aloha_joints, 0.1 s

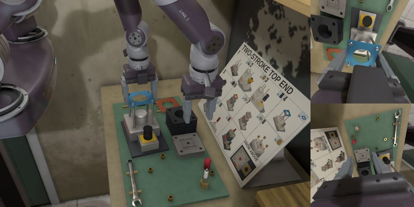R joints -5 39 26 72 0 42 -85, 528 -149 219, 0 0 -100, -100 0 0, 55. L joints -22 34 28 99 0 18 -63, 399 53 163, 0 0 -100, -100 -10 0, 86. Torso joints 859. Base. Camera 291 -697 677, 17 80 -58, 98 -21 0
[-0.382, 0.601, 0.496, 1.735, 0.003, 0.309, -1.095, 0.92, -0.085, 0.684, 0.456, 1.262, 0.006, 0.735, -1.489, 0.58, 0.859, 0.000, 0.000, 0.000]

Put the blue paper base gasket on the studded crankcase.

[-0.381, 0.636, 0.506, 1.713, 0.004, 0.286, -1.098, 0.91, -0.085, 0.685, 0.456, 1.261, 0.006, 0.736, -1.489, 0.58, 0.859, 0.000, 0.000, 0.000]
